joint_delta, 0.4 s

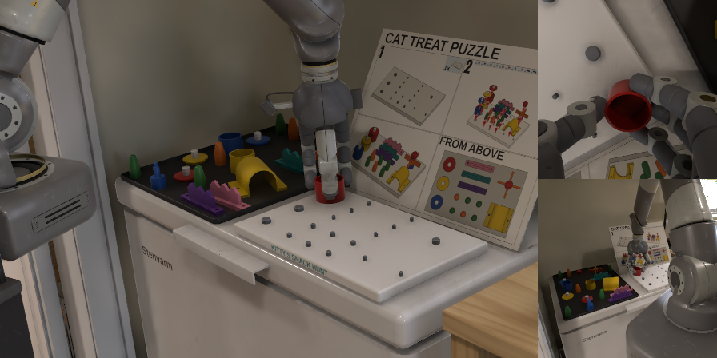R joints 33 29 -4 109 -10 48 -83, 474 -307 56, 1 -1 -100, 85 52 0, 43, tips 0 -33 175, 30 11 176, 0 33 177, -30 14 177. Torso joints 743. Base. Camera -755 -1031 591, 77 53 -35, 54 -84 -9

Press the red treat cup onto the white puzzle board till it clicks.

R499496499499496510498486t500515496i500496498m500491498r500492497 B500500500
